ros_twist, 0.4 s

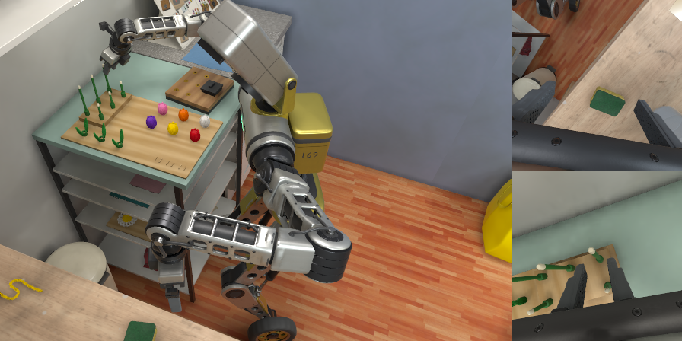R 544 -461 142, 44 -27 -86, -53 -85 0, 29. L 291 431 210, 0 0 -100, 0 100 0, 110. Base. Camera 211 889 1056, -11 -67 -74, -99 11 5

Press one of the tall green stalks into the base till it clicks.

right_twist: {linear: {x: 0.041, y: -0.025, z: -0.082}, angular: {x: 0.00, y: 0.00, z: 0.00}}
right_gripper: {position: 0.029}
left_twist: {linear: {x: 0.000, y: 0.000, z: 0.000}, angular: {x: 0.00, y: 0.00, z: 0.00}}
left_gripper: {position: 0.110}
cmd_vel: {linear: {x: 0.000, y: 0.000}, angular: {z: 0.000}}
